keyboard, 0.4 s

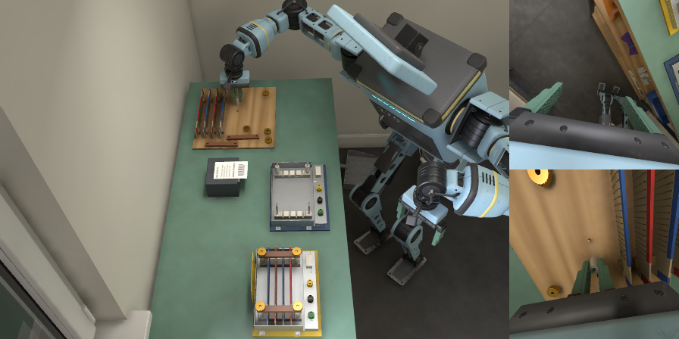R -168 1401 1576, 0 100 0, -100 0 4, 14. L 365 1244 828, 0 100 1, -65 0 76, 110. Base. Camera 1445, -5 76 65, 100 7 0

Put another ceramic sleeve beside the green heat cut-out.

R> d17 r46 s39 e5 x14
